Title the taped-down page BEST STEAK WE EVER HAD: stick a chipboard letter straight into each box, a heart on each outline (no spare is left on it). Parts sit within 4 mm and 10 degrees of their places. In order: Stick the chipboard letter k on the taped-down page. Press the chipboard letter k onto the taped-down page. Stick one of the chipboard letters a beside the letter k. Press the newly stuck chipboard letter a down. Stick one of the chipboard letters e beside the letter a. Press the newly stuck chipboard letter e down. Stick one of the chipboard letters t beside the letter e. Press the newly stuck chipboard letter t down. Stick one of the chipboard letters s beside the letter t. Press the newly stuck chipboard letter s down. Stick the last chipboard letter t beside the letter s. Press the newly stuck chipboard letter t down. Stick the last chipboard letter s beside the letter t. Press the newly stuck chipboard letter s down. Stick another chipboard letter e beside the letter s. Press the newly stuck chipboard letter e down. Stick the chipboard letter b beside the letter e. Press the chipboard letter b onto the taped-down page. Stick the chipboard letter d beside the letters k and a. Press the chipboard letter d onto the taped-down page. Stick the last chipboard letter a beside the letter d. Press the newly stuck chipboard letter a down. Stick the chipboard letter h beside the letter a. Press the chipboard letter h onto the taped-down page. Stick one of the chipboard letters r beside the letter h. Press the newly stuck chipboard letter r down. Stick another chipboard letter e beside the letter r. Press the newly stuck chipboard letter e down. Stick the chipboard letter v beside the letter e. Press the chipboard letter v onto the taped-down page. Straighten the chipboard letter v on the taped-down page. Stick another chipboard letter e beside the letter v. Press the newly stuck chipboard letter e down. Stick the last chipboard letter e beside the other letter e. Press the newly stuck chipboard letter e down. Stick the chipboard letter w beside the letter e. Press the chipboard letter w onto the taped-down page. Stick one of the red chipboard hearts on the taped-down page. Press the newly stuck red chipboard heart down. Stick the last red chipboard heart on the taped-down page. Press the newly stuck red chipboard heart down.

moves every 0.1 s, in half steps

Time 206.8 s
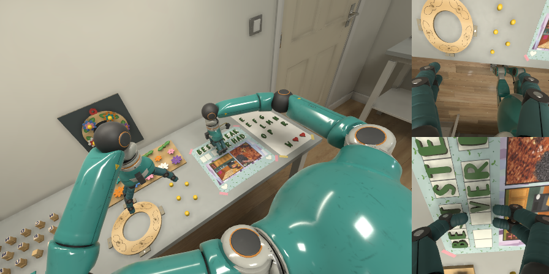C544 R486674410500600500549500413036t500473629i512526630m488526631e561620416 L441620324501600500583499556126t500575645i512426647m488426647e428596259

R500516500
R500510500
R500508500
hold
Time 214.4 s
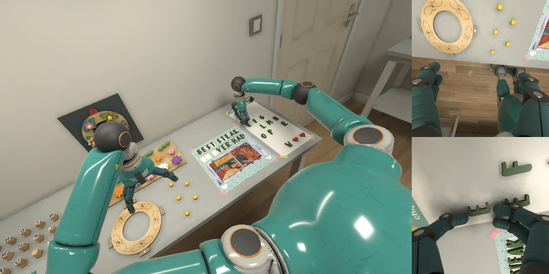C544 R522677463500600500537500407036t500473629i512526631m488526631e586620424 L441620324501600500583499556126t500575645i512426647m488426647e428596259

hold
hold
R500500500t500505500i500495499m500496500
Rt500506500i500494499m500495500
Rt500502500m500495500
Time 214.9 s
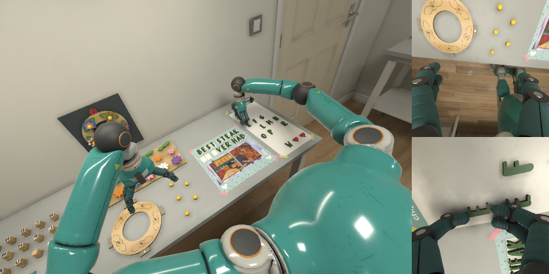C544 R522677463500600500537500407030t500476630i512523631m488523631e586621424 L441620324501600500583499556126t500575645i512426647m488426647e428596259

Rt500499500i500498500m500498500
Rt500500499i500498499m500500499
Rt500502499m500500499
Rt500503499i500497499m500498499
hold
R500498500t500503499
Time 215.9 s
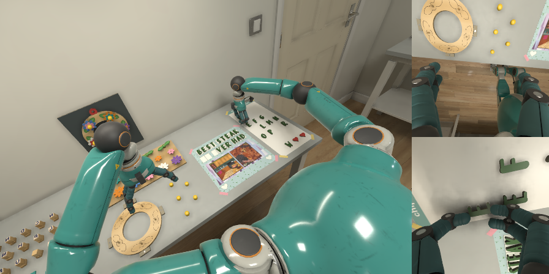C544 R521675461500600500537500407027t500476629i512523631m488519630e586620424 L441620324501600500583499556126t500575645i512426647m488426647e428596259

R466484454
R453486439
R446488429
R443490423
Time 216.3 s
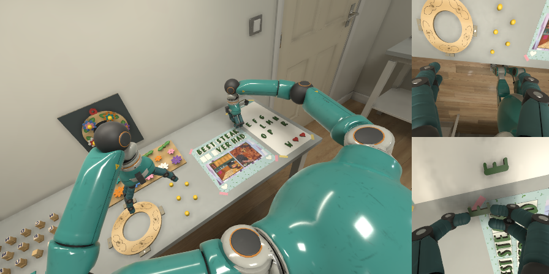C544 R512672449500600500537500407027t500476629i512522631m488519630e582619424 L441620324501600500583499556126t500575645i512426647m488426647e428596259

R442492421e465492491
R443494423498502499500
R443496423
R443498423
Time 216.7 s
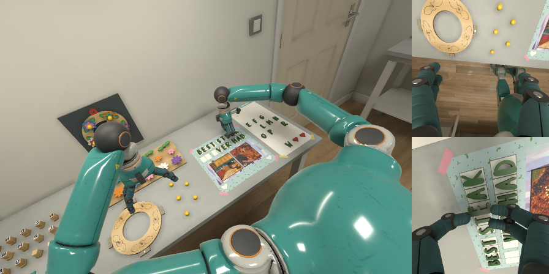C544 R499671432500600500536500407027t500476629i512522631m488519630e573618421 L441620324501600500583499556126t500575645i512426647m488426647e428596259

R443502423
R443506423
R446510427
R449512433
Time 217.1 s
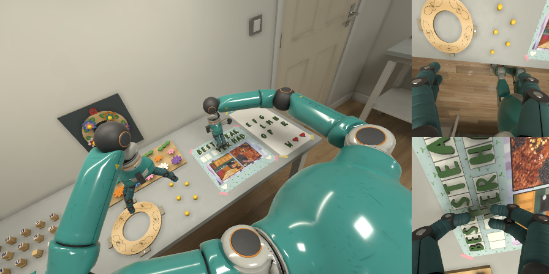C544 R487672415500600500536499407027t500476629i512522631m488519630e562618416 L441620324501600500583499556126t500575645i512426647m488426647e428596259

R461512447502500501500
R472510461
R486506478
hold
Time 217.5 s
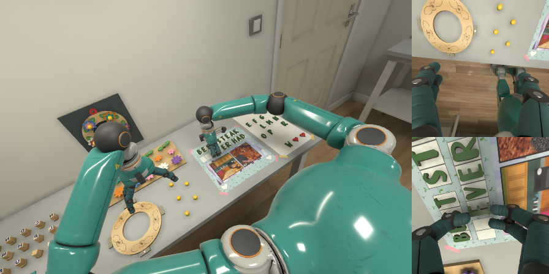C544 R481674406500600501536500407027t500476629i512522631m488519630e555619412 L441620324501600500583499556126t500575645i512426647m488426647e428596259

hold
hold
R499508502i500495497m500499500
R498514504497502501500
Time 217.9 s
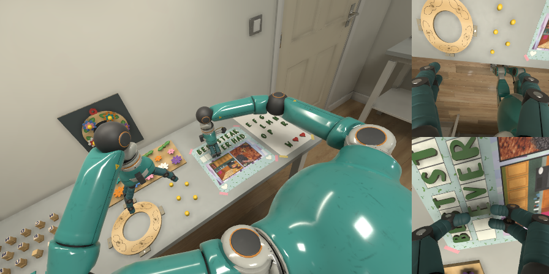C544 R480675406500600500536500407027t500476629i512522631m488519629e555620412 L441620324501600500583499556126t500575645i512426647m488426647e428596259

R499516502
R500512500500502500500
R498508499
R498504499t500502499i500497499
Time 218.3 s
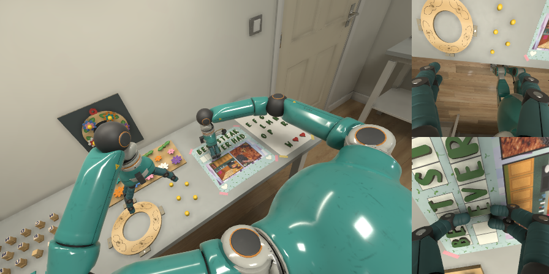C544 R480677406500600500535500406027t500476629i512522630m488519629e555621412 L441620324501600500583499556126t500575645i512426647m488426647e428596259

Rt500501500i500499500
Rt500499500i500501500m500501500
Rt500497500i500502500m500503500
Ri500503500
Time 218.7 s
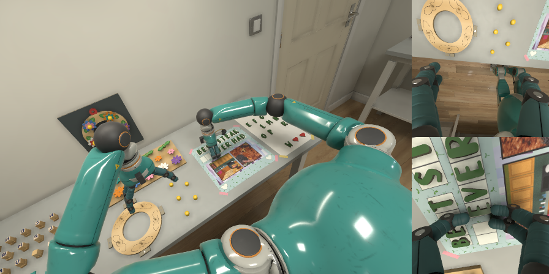C544 R480677406500600500535500406030t500475629i512523631m488520630e555621412 L441620324501600500583499556126t500575645i512426647m488426647e428596259

Ri500502500m500504500
hold
hold
R500498500
R500494500
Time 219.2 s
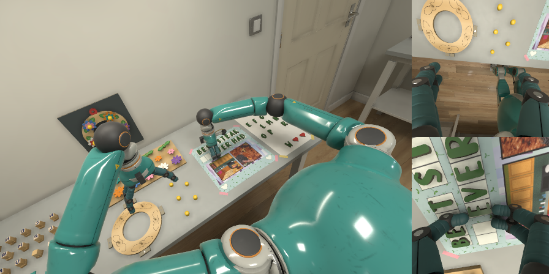C544 R480677406500600500535500406033t500473629i512525631m488523630e555621412 L441620324501600500583499556126t500575645i512426647m488426647e428596259

R501490498
R509492489m500501501
R516496479t500501500
R516502479
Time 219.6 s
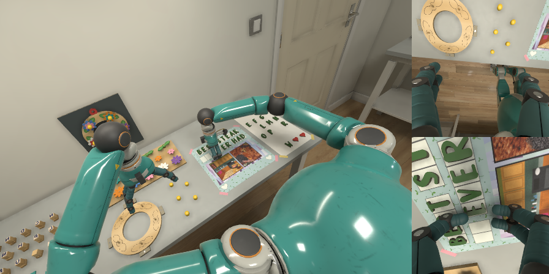C544 R482676404500600500535500406034t500473629i512525631m488524630e556621413 L441620324501600500583499556126t500575645i512426647m488426647e428596259

R511504485
R505510494
R501514498
R500512500
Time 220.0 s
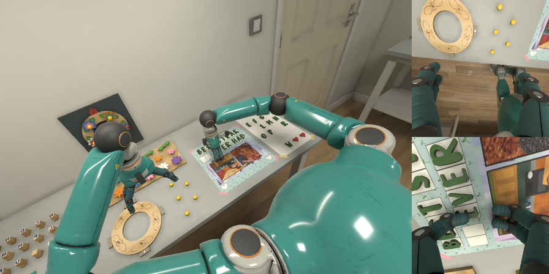C544 R483677402500600500535500406033t500475628i512525631m488524630e558622414 L441620324501600500583499556126t500575645i512426647m488426647e428596259

hold
Rt500499502
hold
R501506498
R501496498t500498503
R503486499
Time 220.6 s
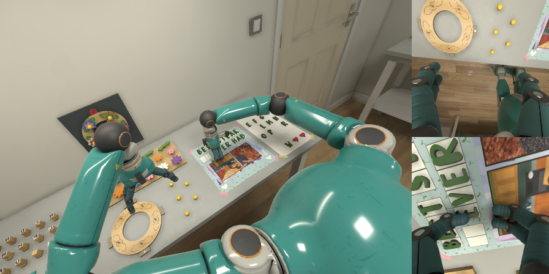C544 R484677402500600500535500406033t500474629i512525631m488524630e558621414 L441620324501600500583499556126t500575645i512426647m488426647e428596259

R509480509t500499502
R519480520t500499500i500502500m500502500
R534482535t500499499
R547486550i500501500
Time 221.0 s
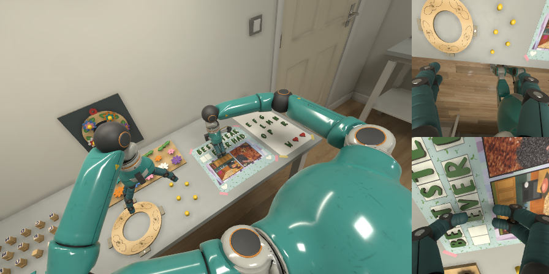C544 R488673406500600500535500406036t500473630i512526631m488525631e562619416 L441620324501600500583499556126t500575645i512426647m488426647e428596259

R558488562t500500499
R562492566500498500500
R566496567
R566500567
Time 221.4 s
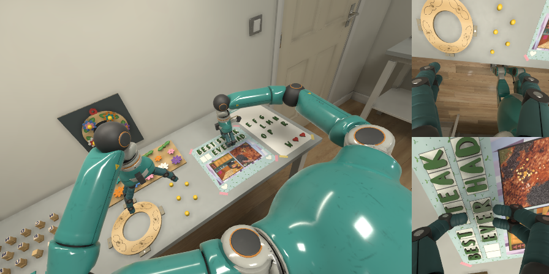C544 R501671420500600500536500407037t500472630i512526631m488526631e576618422 L441620324501600500583499556126t500575645i512426647m488426647e428596259

R566502567
R566500567
R566500567
R564500567
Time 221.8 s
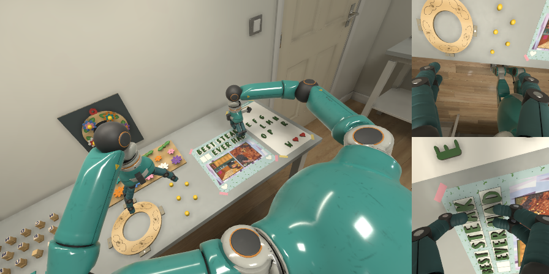C544 R515671435500600500536500407037t500472629i512526631m488526631e589618425 L441620324501600500583499556126t500575645i512426647m488426647e428596259

R561504563
R557506559
R546508548
R534510535
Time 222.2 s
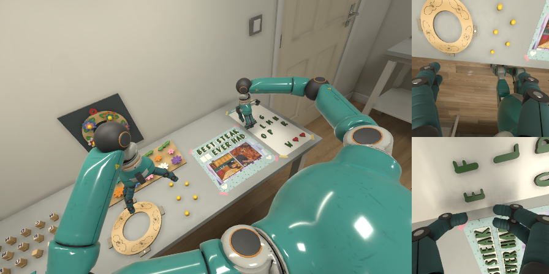C544 R527672448500600500536500407037t500472629i512526631m488526631e599618426 L441620324501600500583499556126t500575645i512426647m488426647e428596259

R518508519
hold
hold
hold
hold
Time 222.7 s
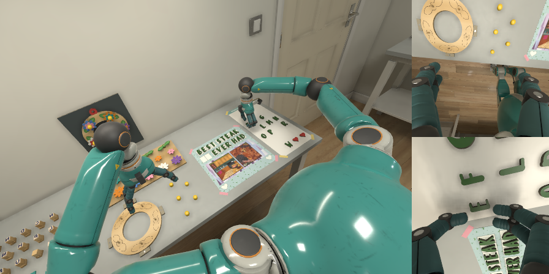C544 R529673450500600500536500407037t500472629i512526631m488526631e600618426 L441620324501600500583499556126t500575645i512426647m488426647e428596259

R498510499500498500500
R499518497
R501520498
R500514500
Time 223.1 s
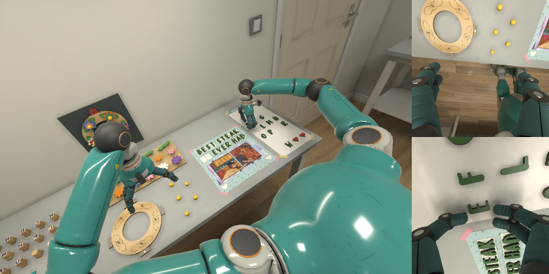C544 R529676450500600500537500407037t500472629i512526631m488526631e600619426 L441620324501600500583499556126t500575645i512426647m488426647e428596259

R500510500
R500508500
hold
hold
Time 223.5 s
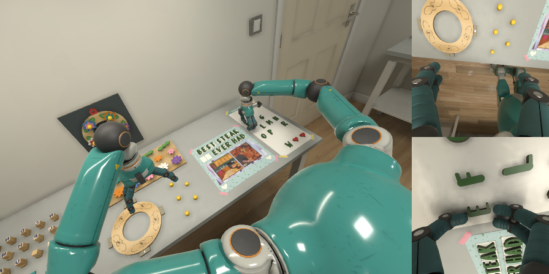C544 R529678450500600500537500407037t500472629i512526631m488526631e600620426 L441620324501600500583499556126t500575645i512426647m488426647e428596259

Rt500505500i500496500m500496500
Ri500495500m500495500
Ri500495500m500495500
Rt500498500i500495500m500495500
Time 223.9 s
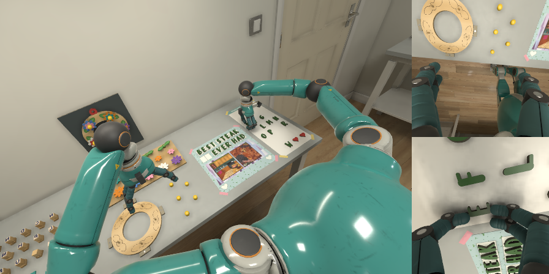C544 R529677450500600500537500407029t500475630i512522631m488521631e600620426 L441620324501600500583499556126t500575645i512426647m488426647e428596259

Rt500500499i500499499m500500499
R500502500t500502498i500499499m500500499
Rt500502499i500501499m500502500
R500500500t500503500i500499500m500499500
R500498500i500498500
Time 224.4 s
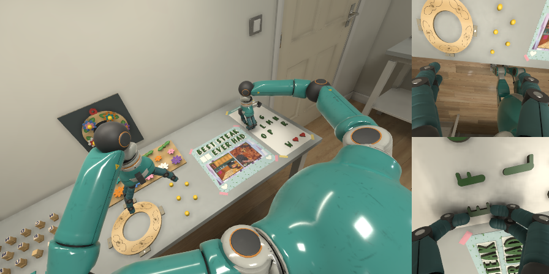C544 R529677450500600500537500407029t500475629i512522630m488521630e600620426 L441620324501600500583499556126t500575645i512426647m488426647e428596259

R498494499
R495490496
R484484486i500497499m500499500
R470482473
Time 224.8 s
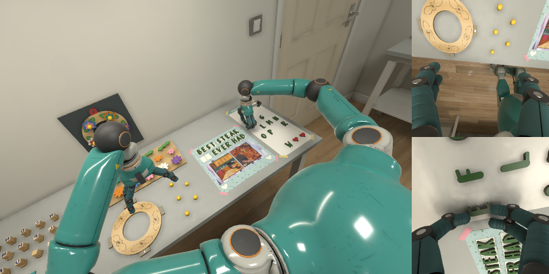C544 R528675449500600500537500407027t500476630i512522631m488520630e599619426 L441620324501600500583499556126t500575645i512426647m488426647e428596259

R453484459e461488500
R436486447t500502499i500496499
R427488438
R422490434
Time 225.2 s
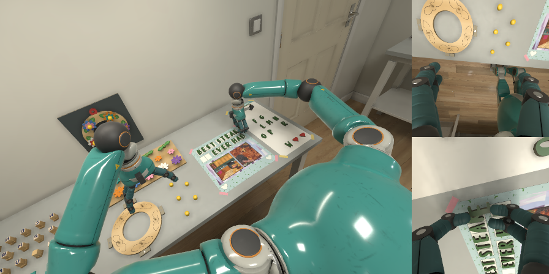C544 R515672438500600500537500407027t500476630i512522631m488519630e589618425 L441620324501600500583499556126t500575645i512426647m488426647e428596259

R421492433
R420494435
R420496435
R421498433
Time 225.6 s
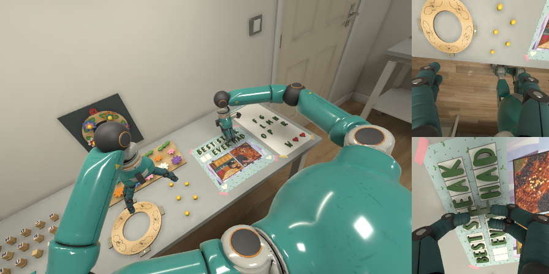C544 R498671423500600500537500407027t500476630i512522631m488519630e573618421 L441620324500600500583500556126t500575645i512426647m488426647e428596259

R419502432
R421506433
R426508435
R433510441
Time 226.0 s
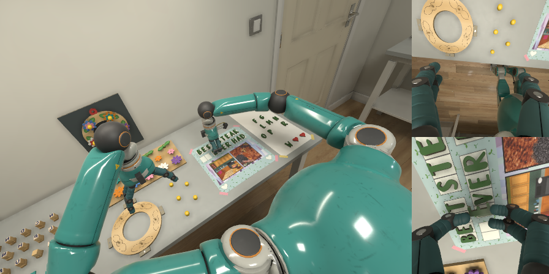C544 R481672409500600500537500407027t500476630i512522631m488519630e556619412 L441620324500600500583500556126t500575645i512426647m488426647e428596259

R445512453
R459512466
R479508484
hold
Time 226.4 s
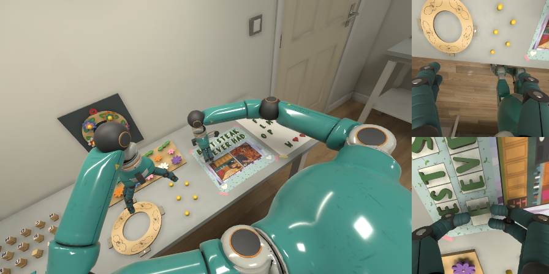C544 R472674401500600500536500407027t500476630i512522631m488519630e547619405 L441620324501600500583499556126t500575645i512426647m488426647e428596259

hold
hold
R498506499500502500500
R497512501500504500500
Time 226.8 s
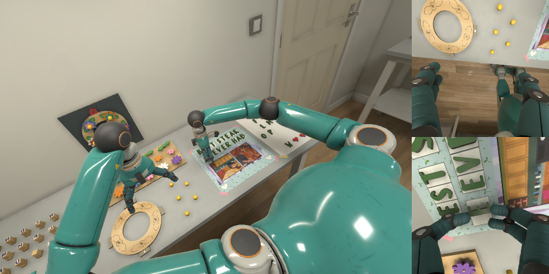C544 R472674401500600500536500407027t500476630i512522631m488519630e547620405 L441620324501600500583499556126t500575645i512426647m488426647e428596259

R497514501
R500512500
R500508500
R500506500i500497498
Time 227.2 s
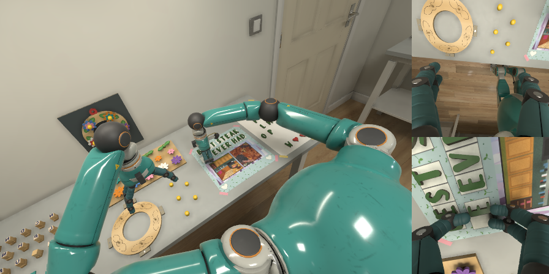C544 R472677401500600500535500406027t500476630i512522631m488519630e546621405 L441620324501600500583499556126t500575645i512426647m488426647e428596259

R500502500t500501500i500499500
Rt500499500i500501500m500501500
Rt500498500i500503500m500502500
Rt500497500m500503500
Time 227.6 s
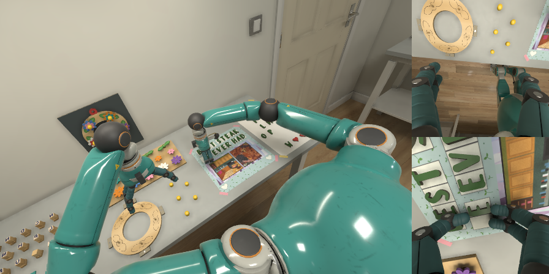C544 R472677401500600500535500406030t500475630i512524631m488520630e546621405 L441620324501600500583499556126t500575645i512426647m488426647e428596259

Rt500498500m500504500
hold
Rm500503501
R500498500
R500494500t500501500
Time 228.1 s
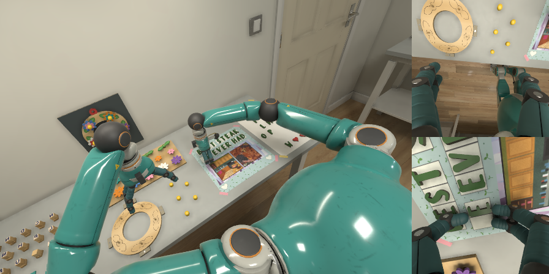C544 R472677401500600500535500406034t500473630i512525631m488524630e546621405 L441620324501600500583499556126t500575645i512426647m488426647e428596259

R501490498
R509492489
R518496480
R518502480
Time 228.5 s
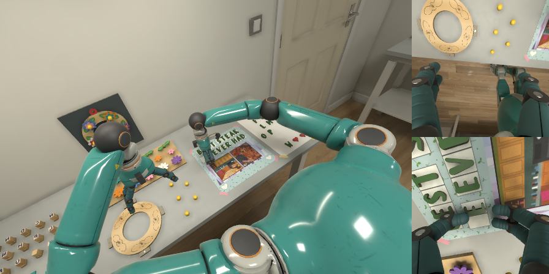C544 R474676399500600500535500406033t500474630i512525631m488525631e548620407 L441620324501600500583499556126t500575645i512426647m488426647e428596259

R511504485
R505510494
R501514498
R500510500
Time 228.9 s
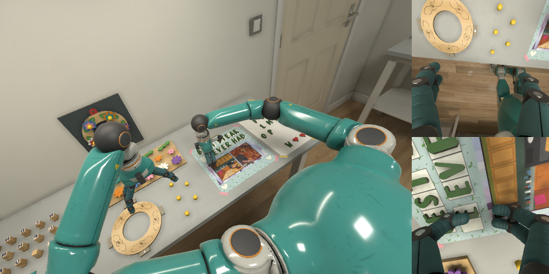C544 R475677397500600500535500406033t500475629i512525631m488525631e549621408 L441620324501600500583499556126t500575645i512426647m488426647e428596259

Rt500499501
R501508498
hold
R501506498
R501496498
R503484499t500498502
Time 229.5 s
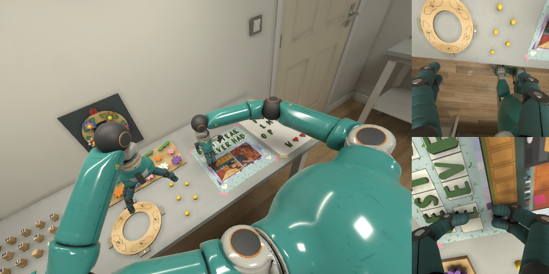C544 R475676397500600500535500406033t500474629i512525631m488525631e549621408 L441620324501600500583499556126t500575645i512426647m488426647e428596259

R514478502
R530480503i500501500m500502500
R555484505500498500500t500499500
R574484507
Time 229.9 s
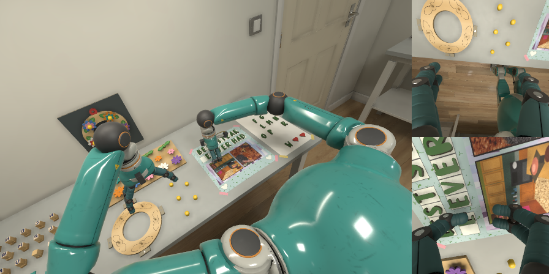C544 R484672398500600500536501407036t500473630i512526631m488526631e555619412 L441620324501600500583499556126t500575645i512426647m488426647e428596259

R590488510498498499500
R600496508498496499500
R601498509
R601500509499496497500
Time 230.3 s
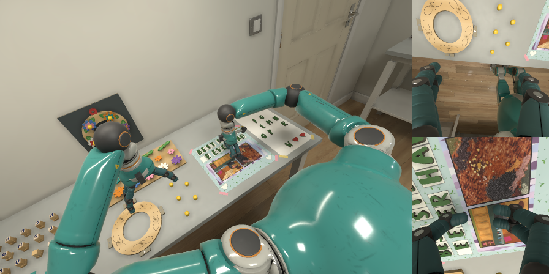C544 R505671400499600500538500407036t500472630i512526631m488526631e574619421 L441620324501600500583499556126t500575645i512426647m488426647e428596259

R604500508
R604500508500496500500
R603500510e601486511
R601500509499498497500
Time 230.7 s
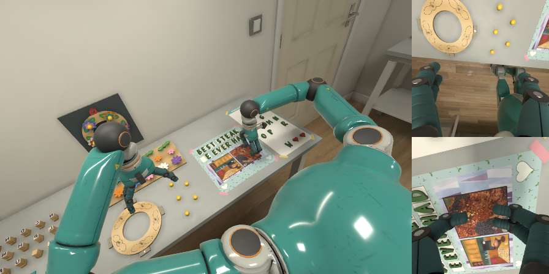C544 R527671402499600501540501408036t500472630i512526631m488526631e596618426 L441620324501600500583499556126t500575645i512426647m488426647e428596259

R601500509499496497500
R601500509
R602500507498496499500
R601500509
